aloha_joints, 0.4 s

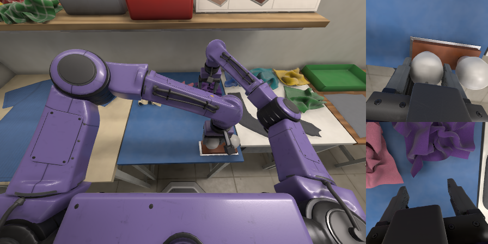R joints 81 17 111 56 -64 -125 81, 639 -133 89, 1 0 -100, -2 -100 0, 75. L joints 116 -4 74 99 -42 -83 117, 332 -124 86, 0 0 -100, -2 -100 0, 58. Torso joints 623. Base. Head 0 57. Camera 120 0 565, 54 0 -84, 0 -100 0
[2.027, -0.075, 1.292, 1.721, -0.728, -1.446, 2.047, 0.62, 1.416, 0.298, 1.944, 0.983, -1.121, -2.177, 1.409, 0.80, 0.623, 0.000, 0.000, 0.000, 0.000, 1.001]

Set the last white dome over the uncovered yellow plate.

[2.021, -0.078, 1.283, 1.722, -0.739, -1.434, 2.045, 0.56, 1.416, 0.298, 1.944, 0.984, -1.121, -2.177, 1.409, 0.80, 0.623, 0.000, 0.000, 0.000, 0.002, 1.002]
